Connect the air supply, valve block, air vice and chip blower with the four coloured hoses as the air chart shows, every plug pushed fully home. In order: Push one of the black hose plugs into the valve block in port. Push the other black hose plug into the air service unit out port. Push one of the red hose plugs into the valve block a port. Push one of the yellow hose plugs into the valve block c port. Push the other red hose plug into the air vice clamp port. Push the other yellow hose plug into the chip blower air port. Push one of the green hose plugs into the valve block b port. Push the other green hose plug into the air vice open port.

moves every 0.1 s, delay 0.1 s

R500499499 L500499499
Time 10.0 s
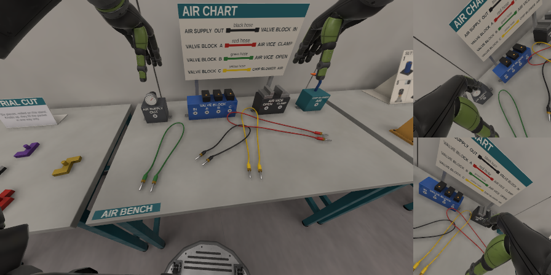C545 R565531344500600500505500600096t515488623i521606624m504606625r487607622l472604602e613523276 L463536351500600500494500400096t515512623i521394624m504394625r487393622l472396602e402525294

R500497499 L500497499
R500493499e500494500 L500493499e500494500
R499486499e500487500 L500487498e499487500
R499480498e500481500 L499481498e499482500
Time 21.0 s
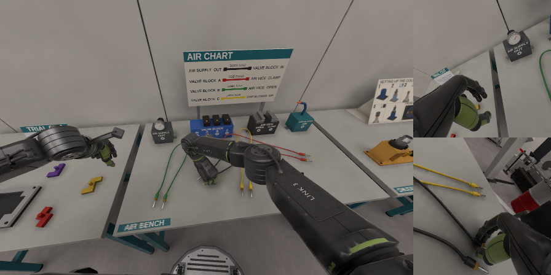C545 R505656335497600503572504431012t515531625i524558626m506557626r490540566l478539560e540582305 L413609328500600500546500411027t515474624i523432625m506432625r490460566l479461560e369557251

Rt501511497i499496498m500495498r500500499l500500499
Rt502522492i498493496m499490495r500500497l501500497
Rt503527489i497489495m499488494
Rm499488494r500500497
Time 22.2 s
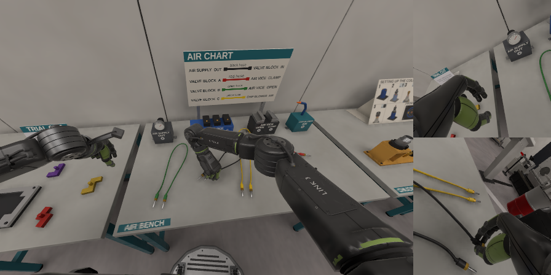C545 R509643334489599494577504436008t515534624i524557625m505557625r490540559l479539553e553575309 L413609328500600500546500411027t515474624i523432625m506432625r490460566l479461560e370557251

R541477489495484503500e538462506
R541483488496483502500r499501499l500501499e535465502
R539490488498483501500e532476498
R539494488499482500500e530480496
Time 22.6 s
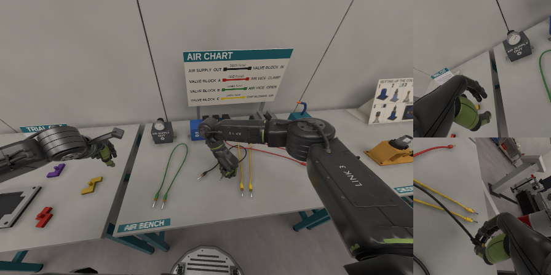C545 R525634329488598485591505458008t515534624i524557625m505557625r490541557l479541551e570561310 L413609328500600500546500411027t515474624i523432625m506432625r490460566l479461560e369557251

R541496489499481499500r500502499l500501500e529477493
R544498488499482499500
R545498488500482500500
R546499491500482500500
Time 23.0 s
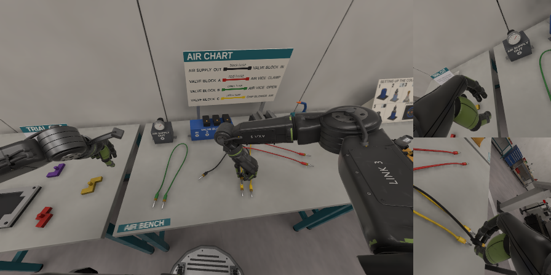C545 R544633324493598482599505485008t515533624i524557625m505557625r490543556l478542551e586553305 L413609328500600500546500411027t515474624i523432625m506432625r490460566l479461560e369557251

R546500495500481500500
R545500499500481500500
R545499502500482500500
R544499506500482500500
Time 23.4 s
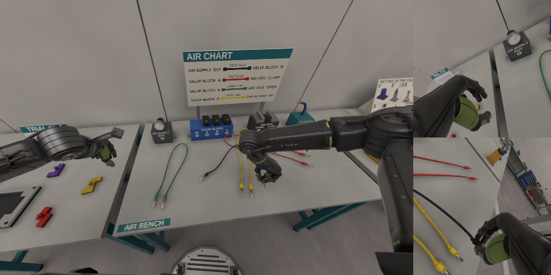C545 R564633323498598480599505514008t515533624i524557625m505557625r490543556l478542551e602549297 L413609328500600500546500411027t515474624i523432625m506432625r490460566l479461560e369557251

R545499511501482499500
R544500514501482499500
R543500517500481500500e528507473
R540501518500481500500e526510473
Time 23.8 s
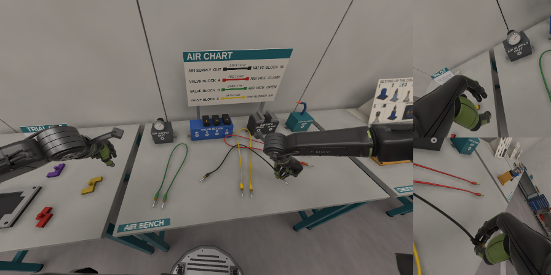C545 R584633329504598481591505541008t515533624i524557625m505557625r490543556l478542551e615549285 L412609328500600500546500411027t515474624i523432625m506432625r490460566l479461560e369557251

R538503517501482500500e521510476
R537506517502483500500e519511476
R536510517503483501500e517509476
R535519515504483504500
